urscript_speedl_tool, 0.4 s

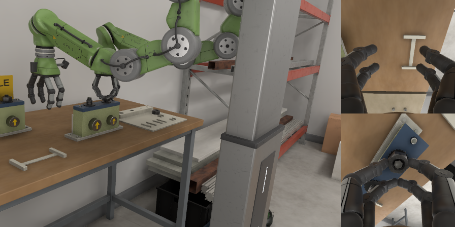R -245 281 1261, 0 100 0, 100 0 8, 29, tips 19 -22 146, 18 23 147, -18 4 141, -18 -7 142. L -397 262 1022, 0 100 0, 82 -1 -57, 70, tips 18 43 146, 18 -43 146, -18 -43 146, -18 43 147. Base. Camera 426, 2 25 97, 100 -9 0

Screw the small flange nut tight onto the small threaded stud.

speedl(in_tool([0.016, -0.032, 0.000, 0.01, 0.00, 2.10]), a=5) # right
rq_move(227) # right
set_thumb([0.000, -0.014, 0.009]) # right
set_index([0.000, 0.025, 0.016]) # right
set_middle([0.000, 0.021, 0.013]) # right
set_ring([0.000, -0.022, 0.011]) # right
speedl(in_tool([0.000, 0.000, 0.000, 0.00, 0.00, 0.00]), a=5) # left
rq_move(114) # left
set_thumb([0.000, 0.000, 0.000]) # left
set_index([0.000, 0.000, 0.000]) # left
set_middle([0.000, 0.000, 0.000]) # left
set_ring([0.000, 0.000, 0.000]) # left
set_base([0.000, 0.000, 0.000])
